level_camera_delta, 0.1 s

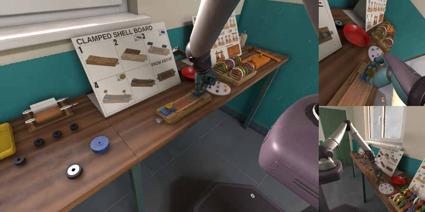R 188 395 597, -1 100 0, 67 0 74, 19, tips 14 28 124, 23 63 125, 6 62 124, -10 43 56, -22 42 51. Base. Camera 446, 1 64 77, 100 -2 0

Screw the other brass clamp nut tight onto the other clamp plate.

R498499499499576500485t504520494i499491497m500494497r500500500l501499501 B500500500
